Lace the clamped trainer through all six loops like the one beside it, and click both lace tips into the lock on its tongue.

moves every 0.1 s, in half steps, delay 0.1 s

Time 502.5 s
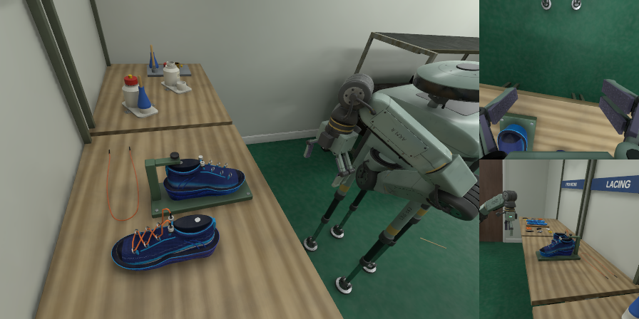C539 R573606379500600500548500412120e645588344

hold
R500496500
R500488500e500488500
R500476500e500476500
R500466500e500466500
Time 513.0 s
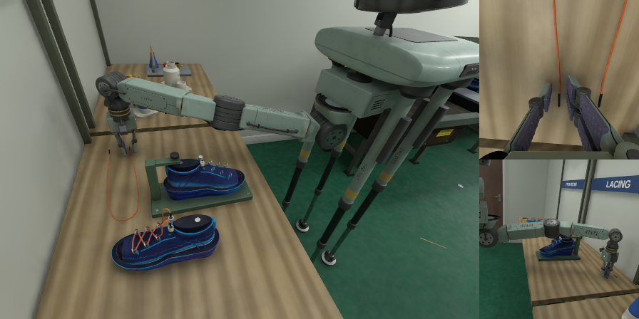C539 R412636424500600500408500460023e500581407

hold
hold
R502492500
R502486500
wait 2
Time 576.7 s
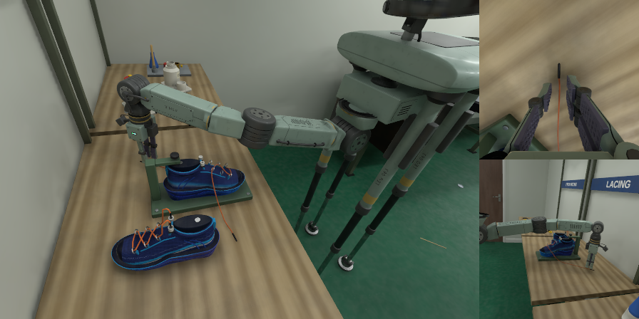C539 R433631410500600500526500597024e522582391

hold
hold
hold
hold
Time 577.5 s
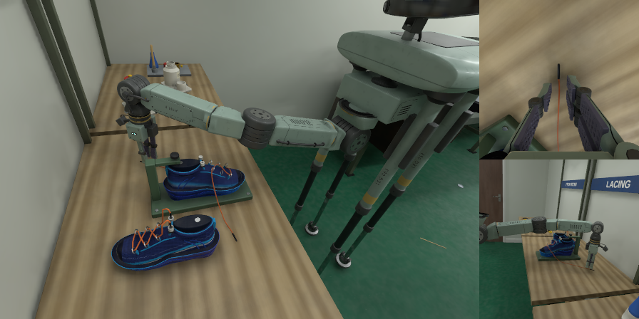C539 R434632410500600500526500597024e521582391

R500520498
R500514502
R500510500500500500486
R500512500
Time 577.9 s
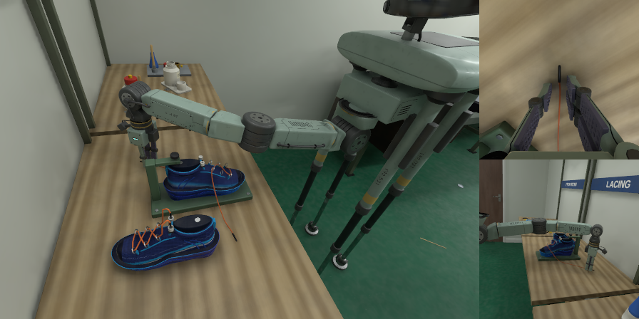C539 R434636409500600500526500597024e521584389

R500514500
R500516498500500500479
hold
hold
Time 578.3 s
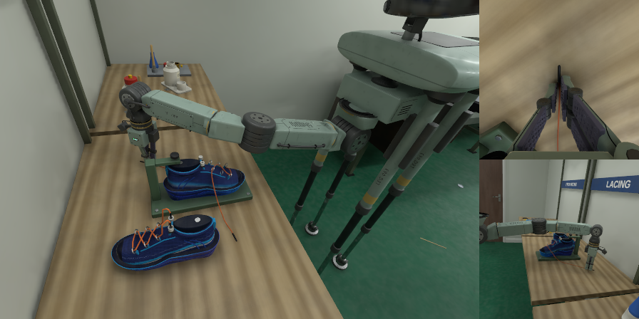C539 R434636409500600501526500597002e521584389

hold
hold
hold
hold
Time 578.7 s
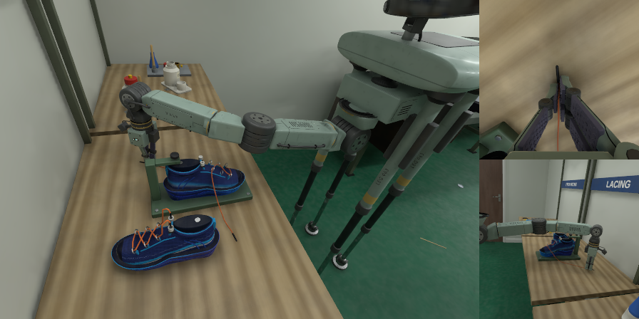C539 R434636409500600500526500597002e521584389

hold
hold
hold
R502492500
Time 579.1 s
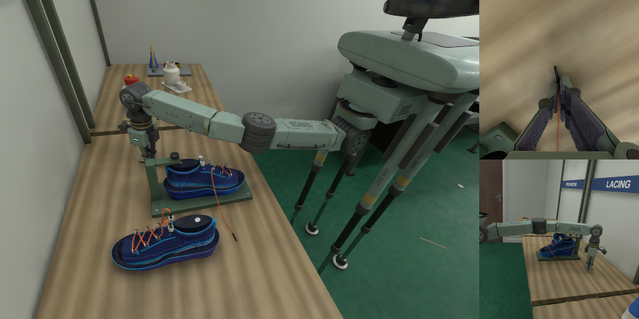C539 R434636409500600500526500597002e521584389

R506472499
R514448501
R522440500
R516460500
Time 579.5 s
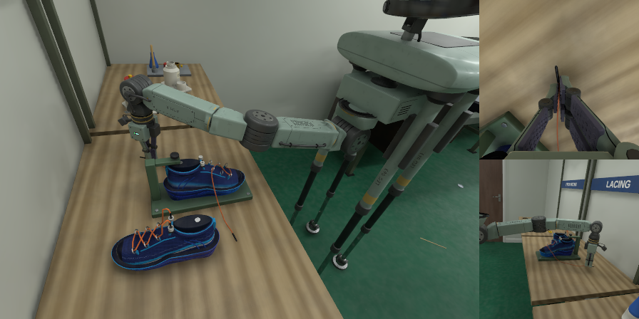C539 R436629409499600500526500597002e523581387

hold
hold
hold
hold
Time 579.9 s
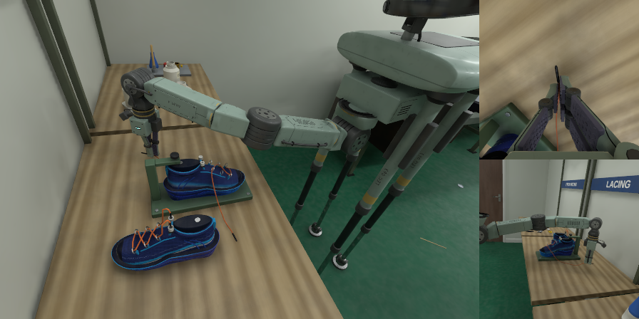C539 R437626410500600500526500597002e524579386

hold
B499501500
B495506500
B487515500
B480523500
B476527501
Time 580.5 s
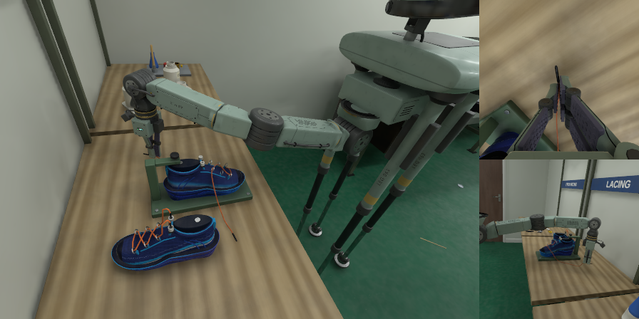C539 R440626408500600500526500597002e527579385

B479524501
B486516500
hold
hold
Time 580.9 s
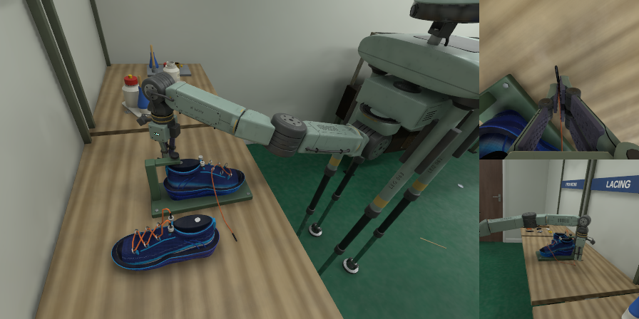C539 R453625403499600500525500597002e540579380

hold
hold
hold
hold
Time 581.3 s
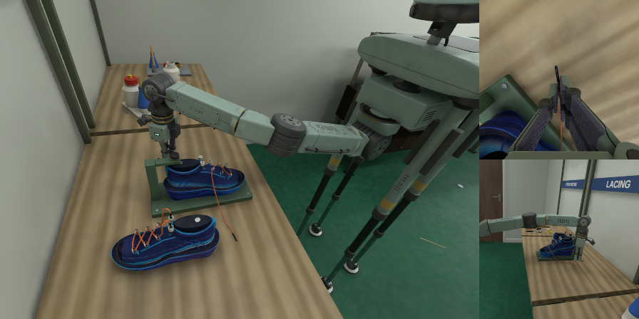C539 R453626404500600500526500597002e539579380

hold
hold
R543490512
R587482521
R607470523
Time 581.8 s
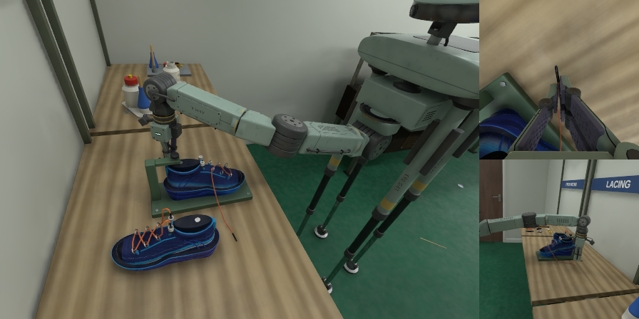C539 R456625405500600500526500597002e541578376

R615460524502498498500
R613450522
R606438517502498498500
R598422514504498502500
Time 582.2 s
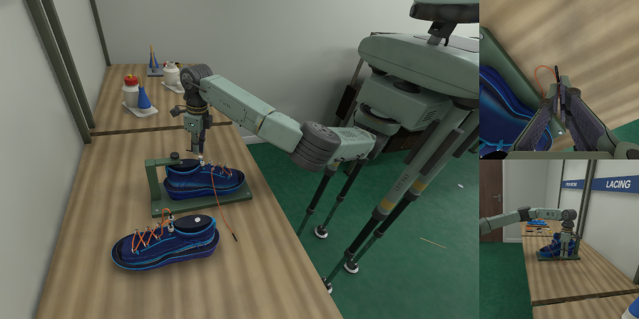C539 R480617410498600500525501597002e554571359

R592404510507500509500
R585390507510500515500
R576382500512498517500
R563382487512498521500e569472465
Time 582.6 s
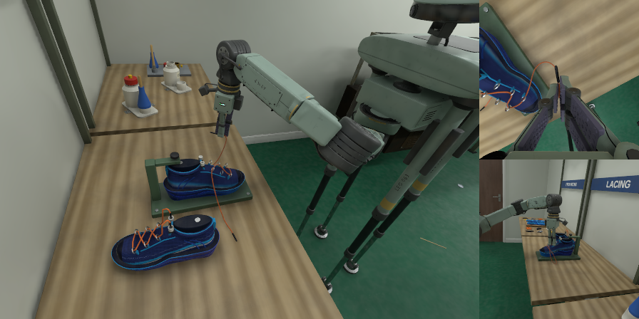C539 R499598412490599504524498597002e568562350

R551380472515500525500
R548378459517500530500
R549374447520500534500
R549386434518500534500
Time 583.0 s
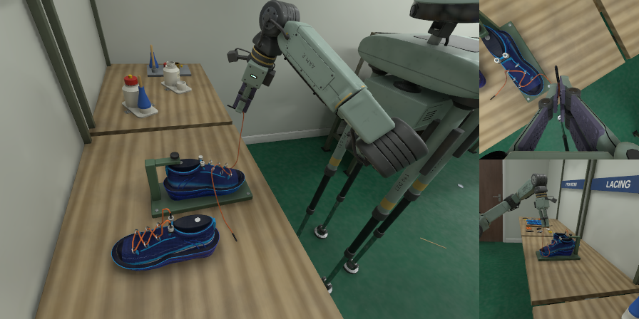C539 R511572407471595514524493597002e585557342

R548416423515498527500
R547458409e561540463
R548500386502500500500e567542467
R544534379495500490500e582528473
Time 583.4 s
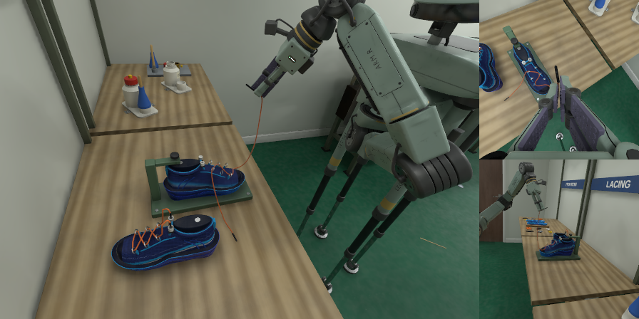C539 R522554391454586523526488596002e601563333

R540552385492498483500e589506485
R530572406487498475500e566498493
R523600429482498466500e538494500
R515622450480500460500e521484506
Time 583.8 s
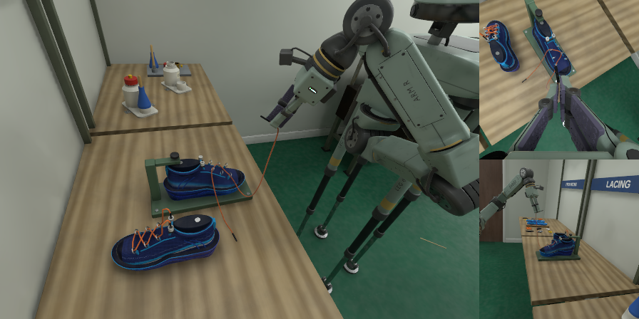C539 R531564368464591519524490597002e617566329

R508632465480500460500e500490504
R501634488480498466500
R484634522485498473500
R469616548490498483500
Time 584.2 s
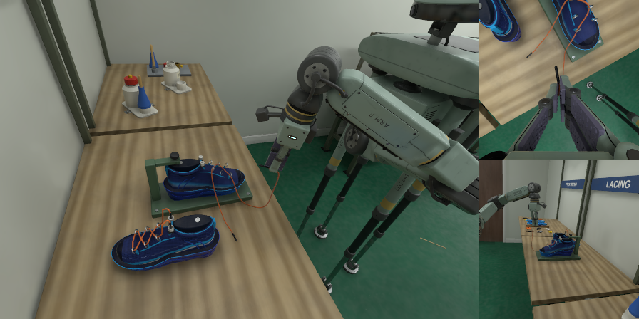C539 R532592360491599505521497598002e617566330

R459580565495500492500
R457540567498500498500
R457516565
R460504557
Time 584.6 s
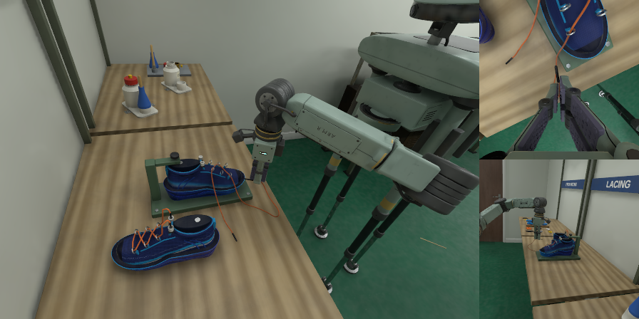C539 R525610372500600500521500598002e603567331

R467502548e449502515
R474504541e457514509
R479508534500500504500e467514508
R483508530499500506500
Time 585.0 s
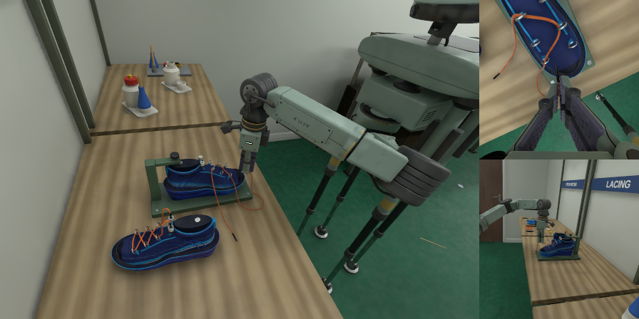C539 R517612383500600500521500598002e592567334

R489510525499500508500
R490510521499500508500
R494512515499500510500
R497510510499500508500
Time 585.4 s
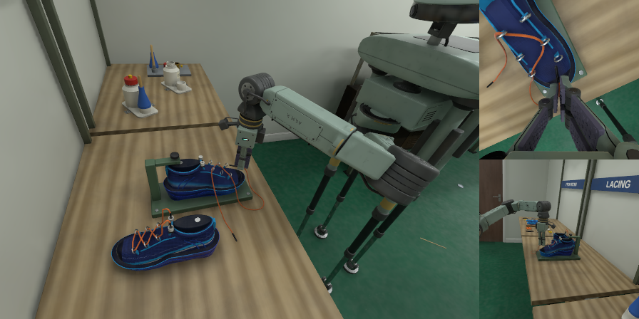C539 R514614388495600499520502598002e589568335

R500506504501500506500
hold
hold
hold
